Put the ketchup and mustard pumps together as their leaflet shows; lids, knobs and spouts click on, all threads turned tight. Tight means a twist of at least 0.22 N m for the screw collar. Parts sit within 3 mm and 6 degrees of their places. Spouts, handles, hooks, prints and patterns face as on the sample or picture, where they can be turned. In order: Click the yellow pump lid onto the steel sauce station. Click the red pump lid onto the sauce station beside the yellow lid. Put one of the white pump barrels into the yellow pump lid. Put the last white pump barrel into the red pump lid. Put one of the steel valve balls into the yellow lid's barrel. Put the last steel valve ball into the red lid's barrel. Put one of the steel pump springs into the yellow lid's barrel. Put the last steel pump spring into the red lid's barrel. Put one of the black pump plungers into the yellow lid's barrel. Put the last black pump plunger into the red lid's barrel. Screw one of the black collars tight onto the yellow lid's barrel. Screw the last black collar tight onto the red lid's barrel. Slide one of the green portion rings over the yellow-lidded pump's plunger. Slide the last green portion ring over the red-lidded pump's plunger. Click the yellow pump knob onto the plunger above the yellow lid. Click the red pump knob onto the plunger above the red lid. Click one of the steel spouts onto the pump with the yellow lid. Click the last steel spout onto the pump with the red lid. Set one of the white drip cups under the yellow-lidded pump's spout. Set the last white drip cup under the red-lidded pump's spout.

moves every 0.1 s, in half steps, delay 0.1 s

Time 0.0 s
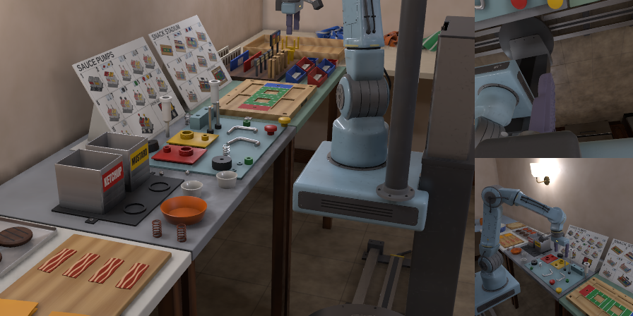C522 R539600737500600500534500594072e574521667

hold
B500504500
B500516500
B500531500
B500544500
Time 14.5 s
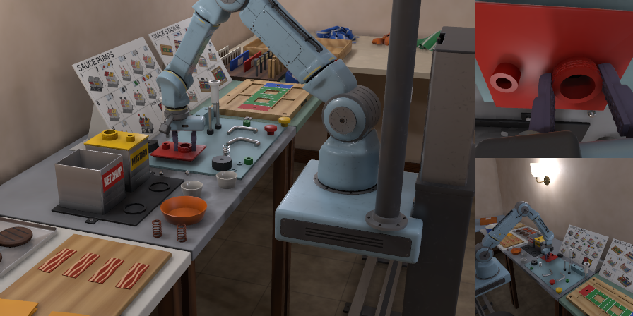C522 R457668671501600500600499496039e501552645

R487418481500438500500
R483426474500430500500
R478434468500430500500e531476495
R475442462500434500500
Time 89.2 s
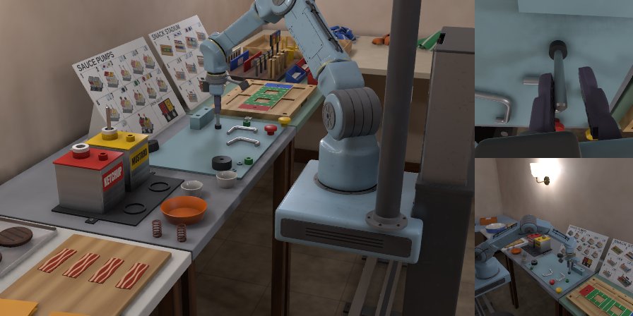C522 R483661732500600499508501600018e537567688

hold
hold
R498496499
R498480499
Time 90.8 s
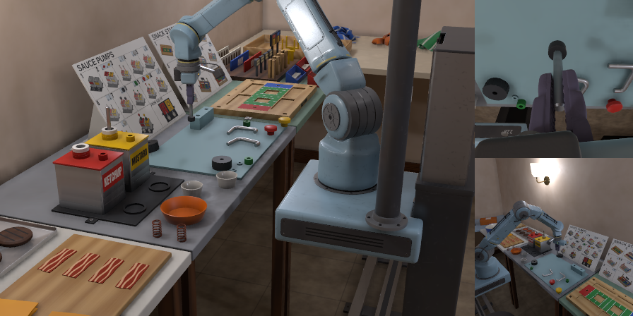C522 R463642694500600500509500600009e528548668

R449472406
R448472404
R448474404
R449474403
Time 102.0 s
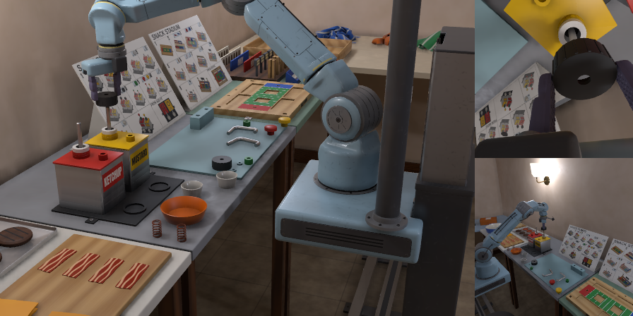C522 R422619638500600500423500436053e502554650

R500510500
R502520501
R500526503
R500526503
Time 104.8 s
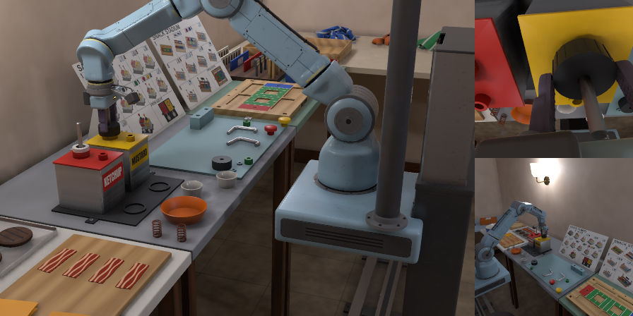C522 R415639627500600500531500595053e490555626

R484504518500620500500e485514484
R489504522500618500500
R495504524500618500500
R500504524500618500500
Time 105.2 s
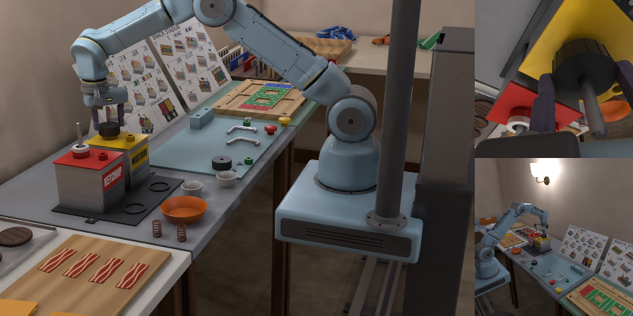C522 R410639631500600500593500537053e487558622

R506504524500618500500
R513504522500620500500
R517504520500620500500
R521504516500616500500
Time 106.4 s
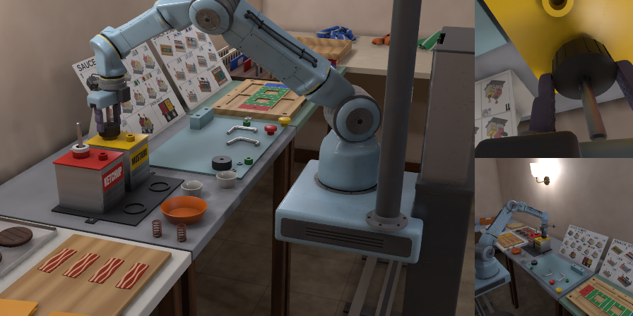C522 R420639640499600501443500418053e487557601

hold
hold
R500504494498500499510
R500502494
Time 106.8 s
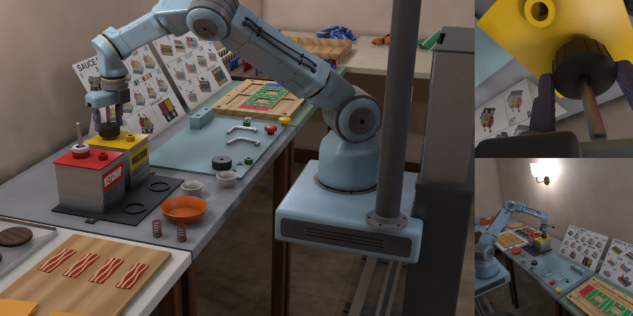C522 R421639639500600501430501429053e486559596

R498500499497496500500e495508493
R496498505497472500500e494508500
R492498512500442500500
R484498515500414500500
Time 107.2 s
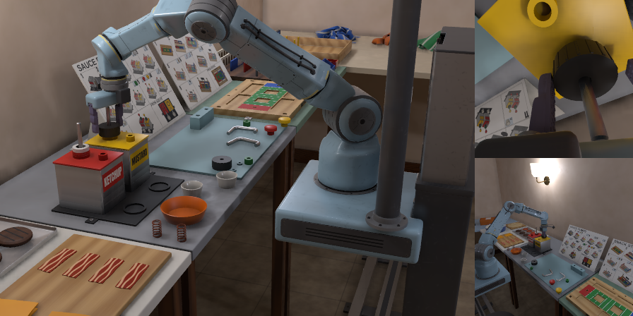C522 R421639639500600500436500423063e485560596

R475498513500396500500
R471498506500388500500
R472498499500386500500
R472498492499388502500
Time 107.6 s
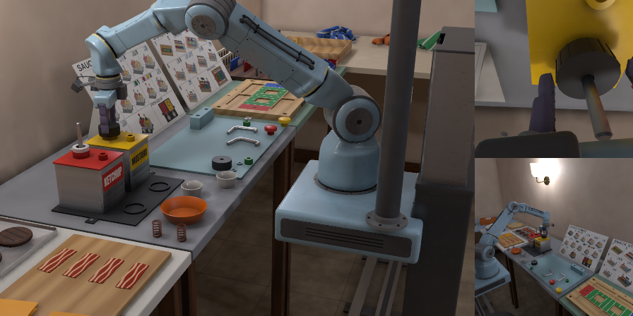C522 R417639642500600500504500400063e484560605

R474500488499388502500
R478500483500386500500
R483500477500388500500
R487500473500386500500
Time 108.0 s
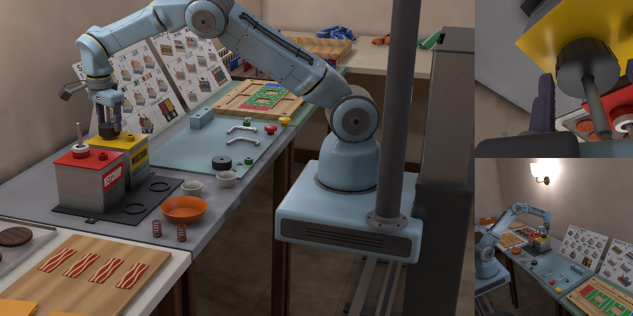C522 R411639639500600500577500437063e484561612

R492500472502386501500
R499500470500388500500
R506500471500388500500
R512500474500386500500
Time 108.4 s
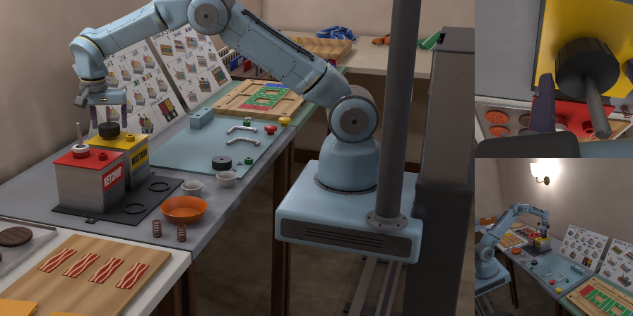C522 R409639633500600500599500517063e485560615

R518500476500386500500
R521500481500386500500
R526500485500388500500
R528500492500388500500
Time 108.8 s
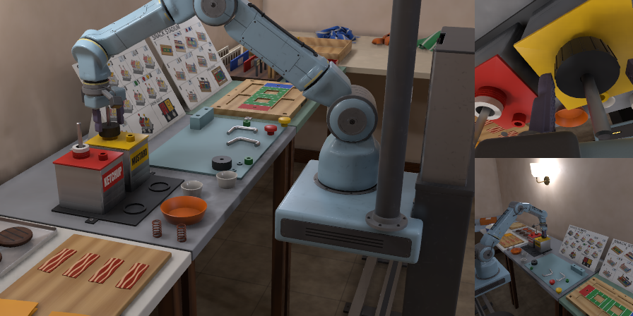C522 R413639628500600500551500586063e488556619

R530500496500386500500
R529500504501388498500
R526500509501388498500
R524500515500388500500
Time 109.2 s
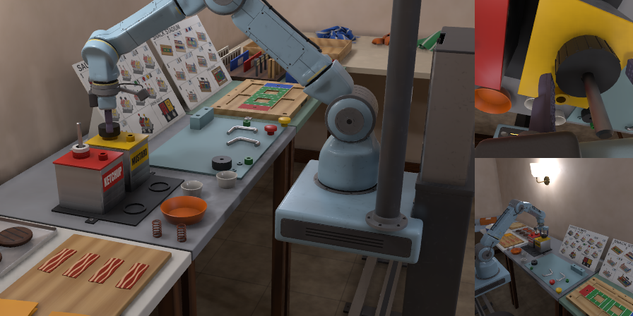C522 R418639626500600500480500598063e493552625

R523500520500390500500e519496548
R516500522500394500500
R510502525498396499500
R506500527498396499500
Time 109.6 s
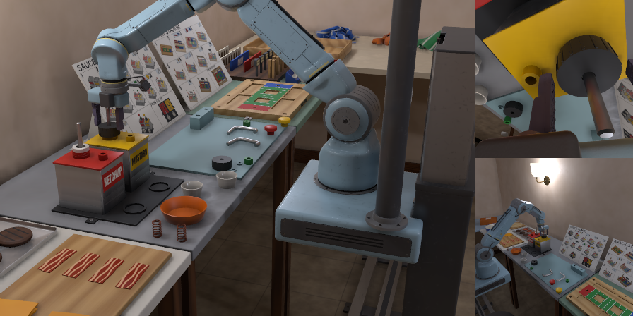C522 R424639630500600500410500543063e497551635

R500500527500398500500
R496500526500398500500
R490500523500400500500
R486500522500404500500e495526536
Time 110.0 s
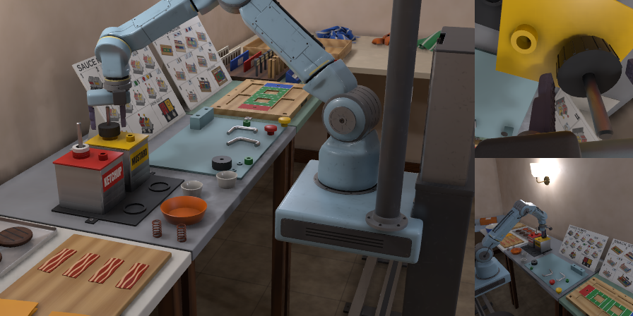C522 R424639636500600500406500467063e498553643

R484500512501418498500e492528530
R483502507501436498500e490522518
R492500501500466500500
R497500500
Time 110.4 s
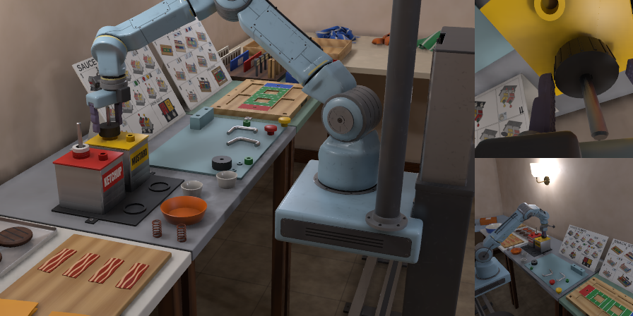C522 R421639639500600501438500421063e497559649

hold
hold
hold
R500500500500500500487
hold
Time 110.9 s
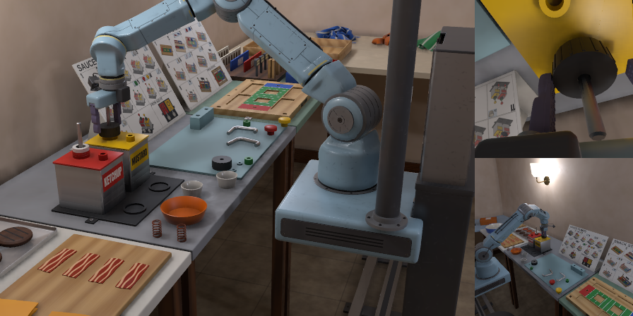C522 R420639639500600500446500416063e497559649

hold
hold
R502500501500500500496
hold
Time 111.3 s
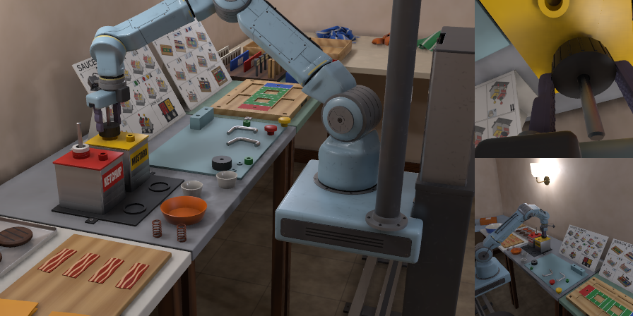C522 R420639639500600500446500416052e497559649

hold
R504502498500520500500
R508502494500548500500
R512504489500574500500
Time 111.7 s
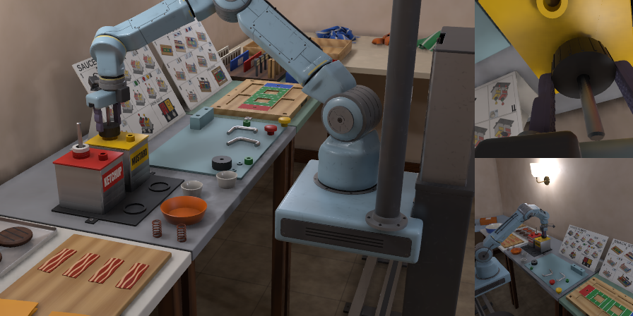C522 R420639639500600500441500419052e497558649

R512506484500590500500
R509506481500598500500
R506506478500600500500
R503506479500604500500
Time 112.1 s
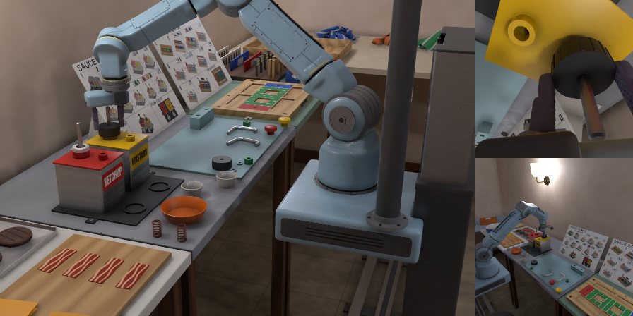C522 R423639636500600500408500460052e497555644

R498506477500604500500
R493506478500604500500
R489506480500606500500
R483506483500608500500
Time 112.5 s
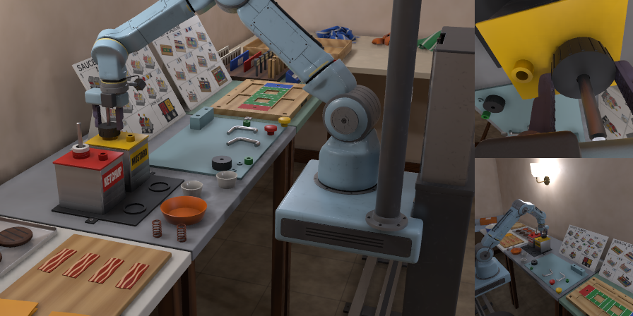C522 R423639631500600500410500544052e496552636

R481506486500610500500
R477506490500614500500
R476506495499614502500
R475506502500614500500
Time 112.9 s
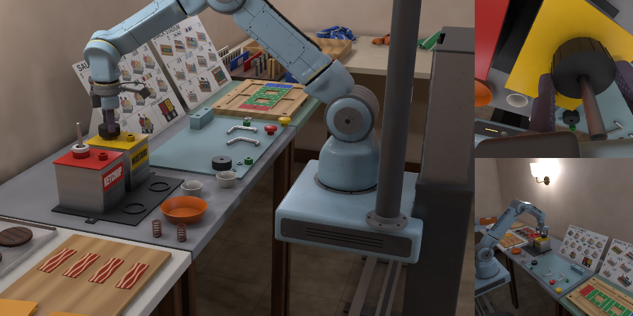C522 R419639627501600500472500596052e493553627

R475506507500616500500
R477506512500616500500
R480506517500614500500
R484506521500614500500
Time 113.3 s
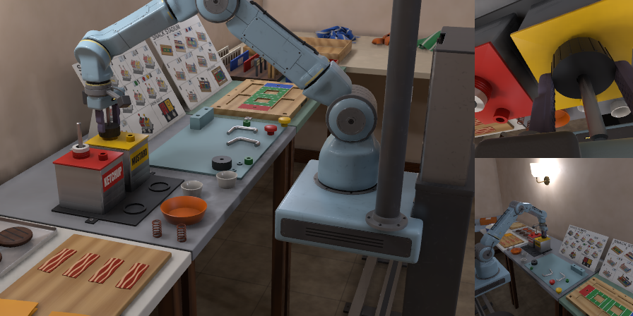C522 R413640628500600500554500584052e488556621

R489506525500616500500
R493506526500616500500e491512489
R500506527500614500500
R505506528500614500500
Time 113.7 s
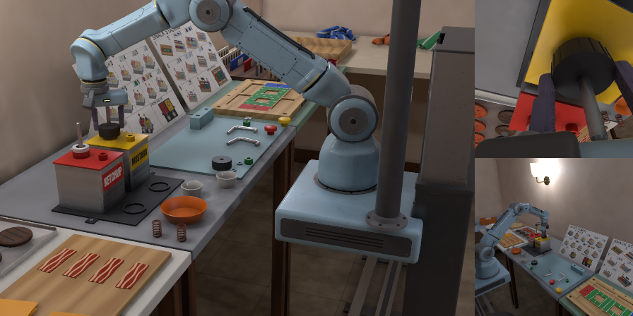C522 R410640633500600500599500514052e485559617

R512506526500614500500
R516506524500614500500
R520506520500614500500
R524506515501614498500
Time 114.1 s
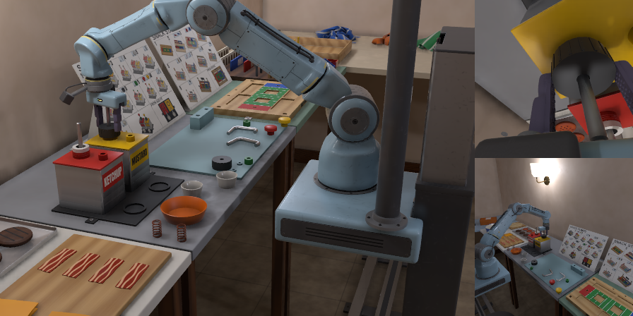C522 R412640638500600499576500435052e485560613

R526506509500612497500
R527506505500614497500
R528508498500614497500
R527508494500612497500
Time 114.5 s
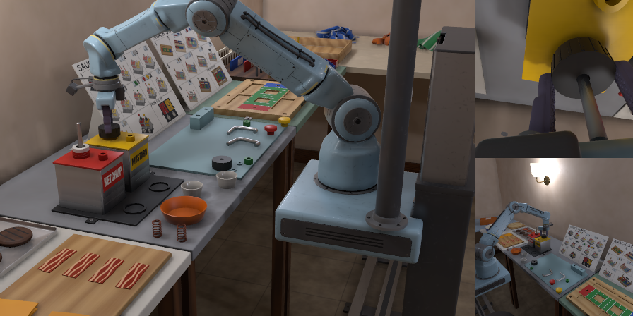C522 R417640641499600500501500400052e485559606

R522508490500598497500
R516508490500574497500e494516455
R511506494498544499500e493516465
R505506497
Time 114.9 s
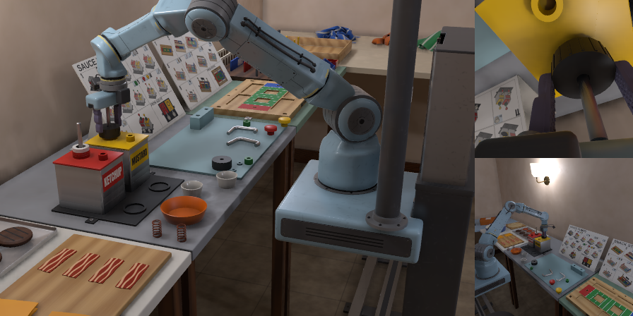C522 R421640639499600500435500424052e485560596

hold
hold
R501504498501498498511
R502500501501494498500e495508490
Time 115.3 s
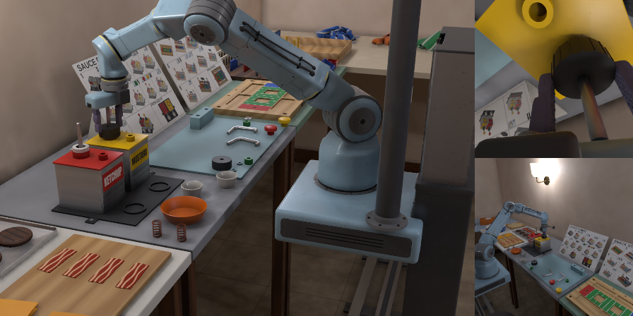C522 R421640639499600500429499429052e485561594

R498498506500470500500e494508500
R491498513500442500500
R484498515500416500500
R477498512500396500500
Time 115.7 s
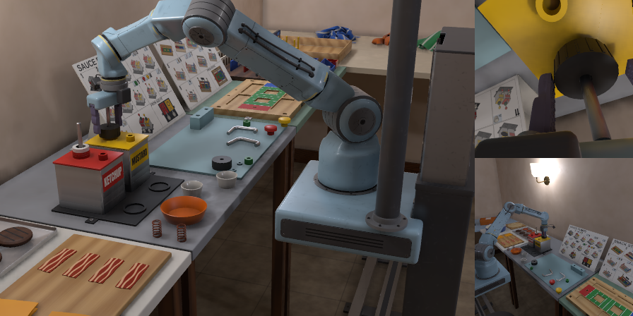C522 R421640640500600500446500416063e484562595

R472498505500388500500
R469498499500386500500
R471498491500386500500
R475498486499386502500
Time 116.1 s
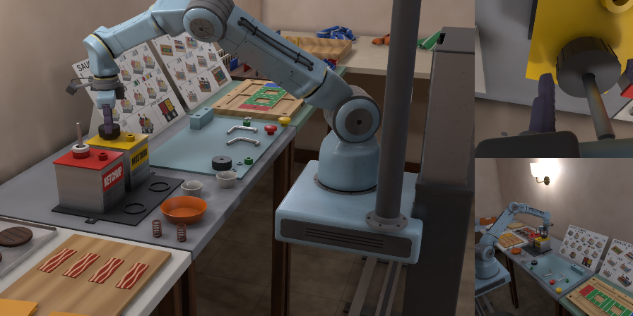C522 R415639641500600500524500403063e483561605

R479498482499386502500
R481498479502388501500
R487500473502386501500
R494500471500384500500
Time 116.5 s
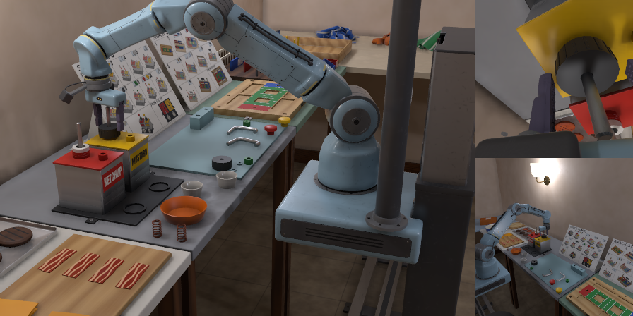C522 R410639638500600500589500454063e483561611

R501500472500386500500
R505500470500386500500
R512500474500388500500
R517500478501388498500
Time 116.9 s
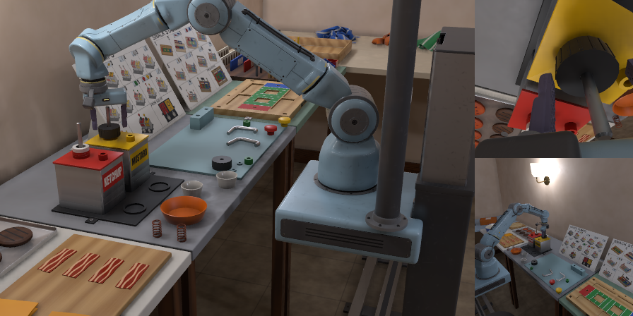C522 R410639631500600500592501538063e485559615

R521500481501388498500
R524500484500388500500
R529500491500386500500
R531500498500388500500
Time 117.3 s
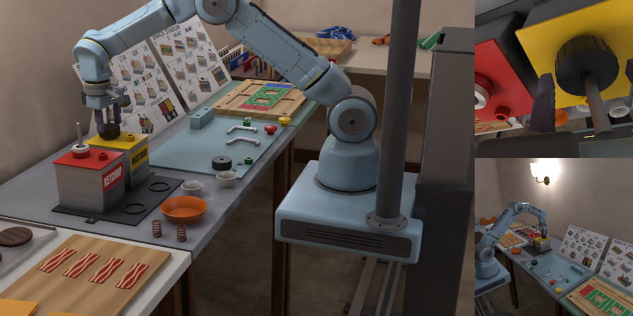C522 R414639627500600500532500595063e489555619

R529500504500386500500
R528500511500386500500
R524500515500390500500
R521502518501392498500
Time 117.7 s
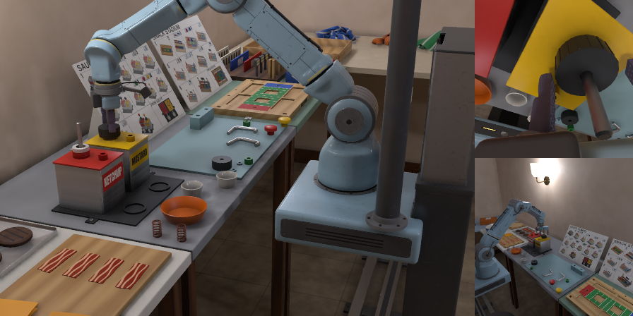C522 R420639627500600500450500587063e494551626

R514502523501394498500
R510500525500394500500
R506500527498396499500
R502500525498398499500
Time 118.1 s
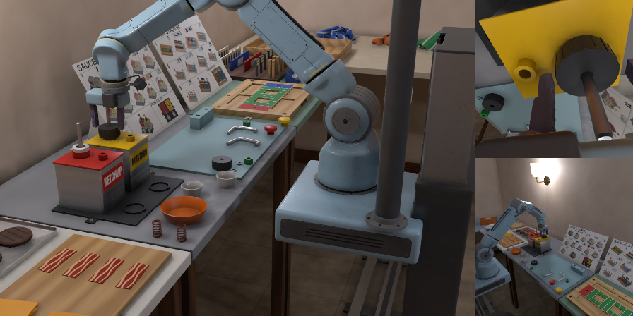C522 R424639632500600500403500524063e497551634

R496502526500398500500
R491500526500400500500
R487500521501406498500e496526541
R483500514501416498500e493528536
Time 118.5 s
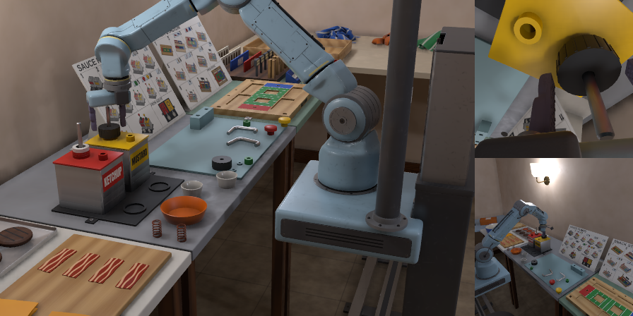C522 R423639637500600500413500450063e498554642

R483500507500436500500
R492500501498466499500
R499500502498490499500
R500500500
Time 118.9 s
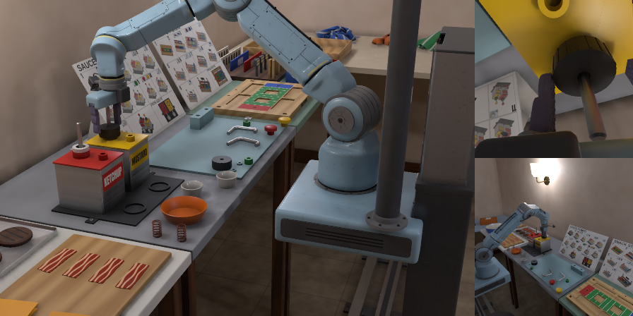C522 R420639639500600500446500416063e496558647

hold
hold
R500500500500500500487
hold
hold
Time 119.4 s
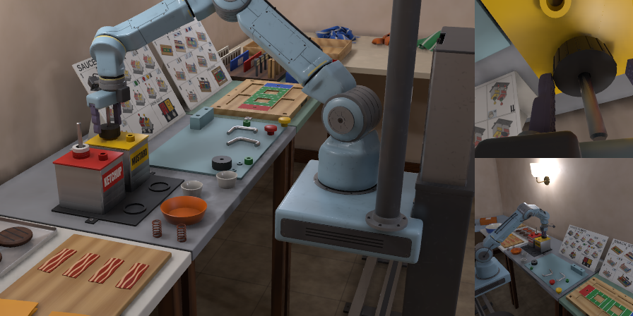C522 R420639639500600500446500416061e496558648

hold
R500500500500500500494
hold
hold
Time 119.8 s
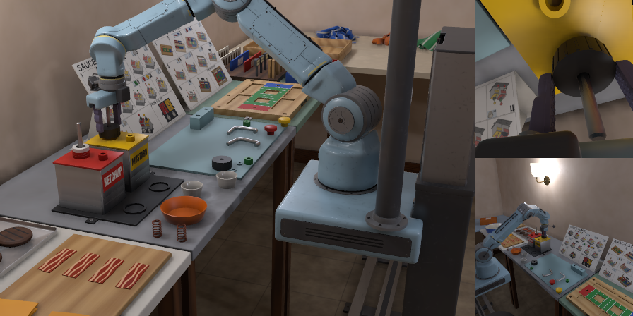C522 R420639639500600500446500416053e496558647

R504502498500522500500
R508504494502550501500
R510504488502574501500
R512506484500590500500
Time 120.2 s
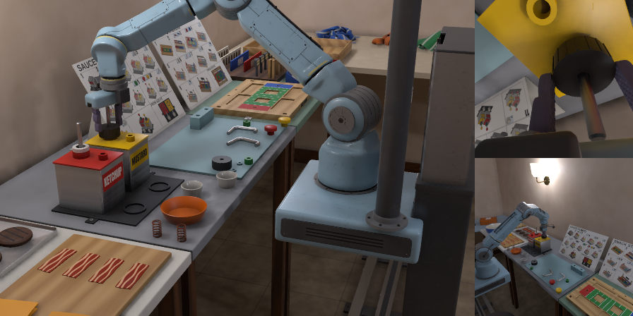C522 R421639638500600500427500431053e497557646

R509508481500598500500
R504508480500598500500
R500508479499602502500
R496508478499604502500
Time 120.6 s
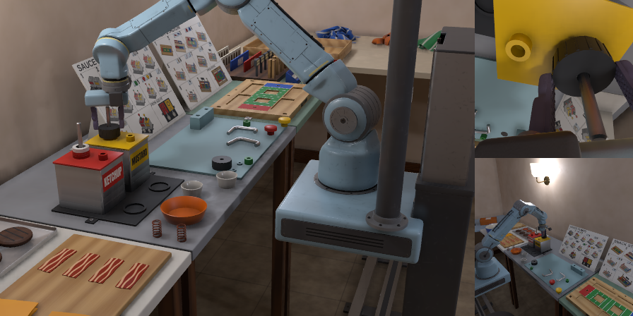C522 R423639634501600500400501497053e497553640

R491508479502606501500
R487506481502608501500
R483506483500612500500
R479506487499612502500
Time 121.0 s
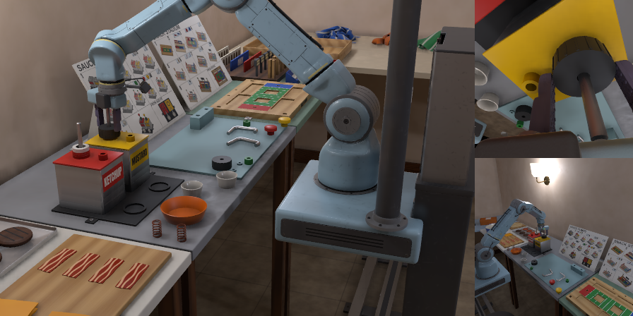C522 R421639629501600500428500569053e495552632

R477506493502612501500
R476506497500614500500
R473506503500618500500
R475506507500618500500
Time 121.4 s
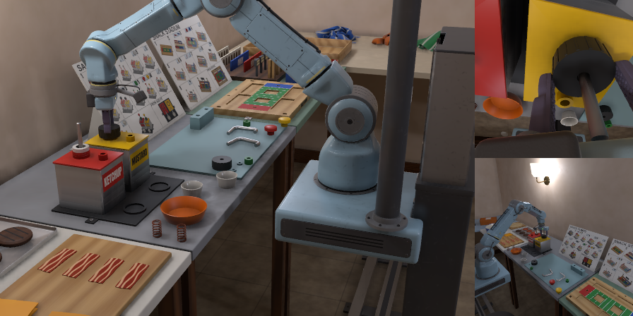C522 R416640627500600499504501600053e491553624

R477506514500620500500
R480506520500620500500
R485506524500618500500
R491506526500618500500
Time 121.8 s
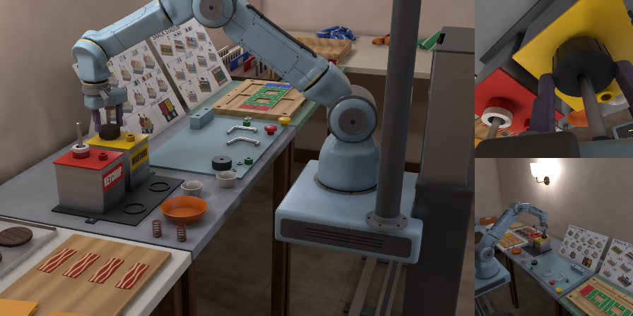C522 R411640630500600500580500561053e487557618

R495506527500618500500
R502506528500620500500
R508506528500618500490
R513506525500618500500
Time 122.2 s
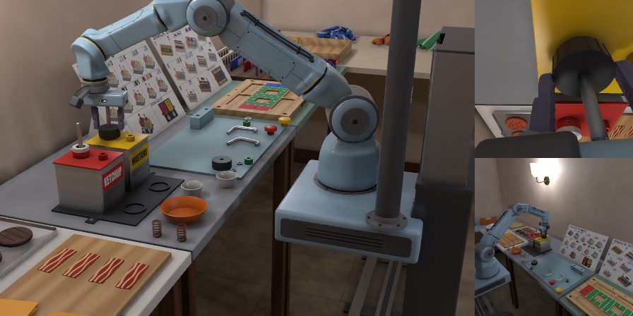C522 R410640635500600500597500477053e484560613

R517506523500618500500
R521506518500618500500
R525508514498618499500
R526508507500616497500
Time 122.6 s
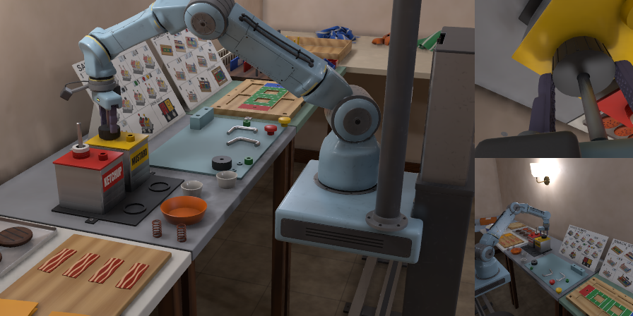C522 R414640640499600500544500410053e484561608

R527508502500618497500e500500463
R524508497498606499500
R519508493498588499500
R514508493498568499500
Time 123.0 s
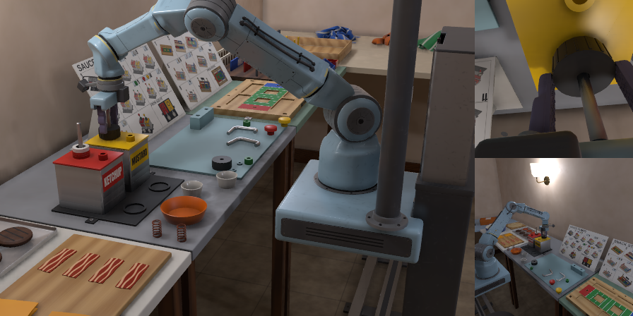C522 R419640640499600501466501406053e484560600

R509508492498552499500
R507508495498540499500
R505508494498534499500
R503506497498522499500e494514482
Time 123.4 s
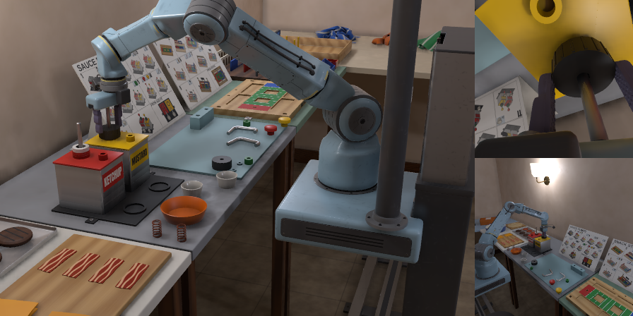C522 R421640639499600500438500422053e484561595

R501506498501510498500
R500506500501506498500
hold
hold
R501506498501514498500
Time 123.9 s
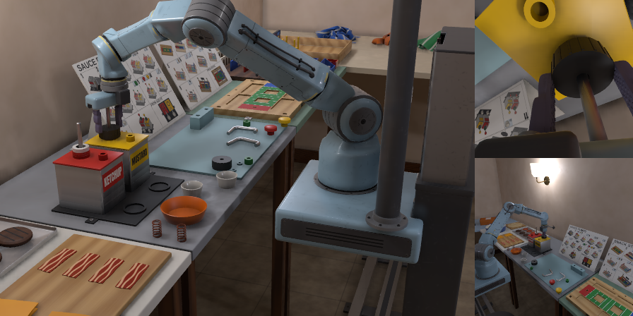C522 R421640639499600500432500427052e484562593

R504506495500528497500e491520474
R504506495500528497500
R503506497501518498500
hold
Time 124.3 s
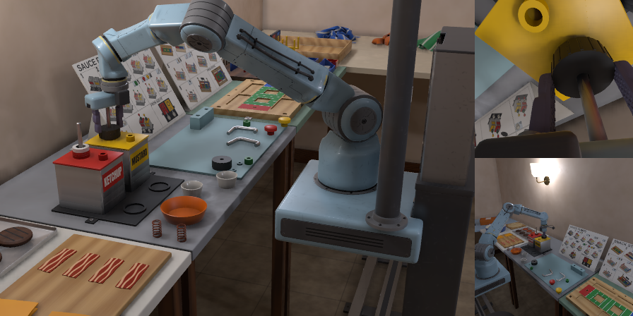C522 R422640639500600500424500435052e483564590

hold
R501504498e495512490
R501500498498510499511e494514489
hold
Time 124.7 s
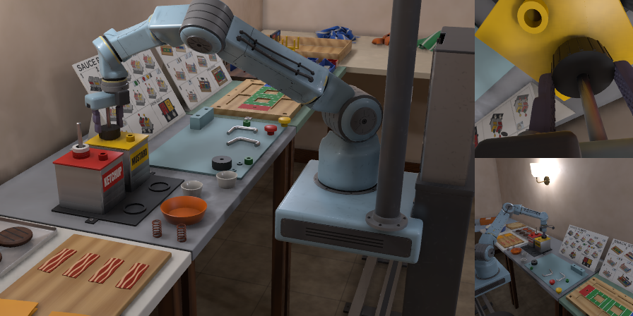C522 R422640638500600500423500436052e483565589

hold
hold
hold
R503498503
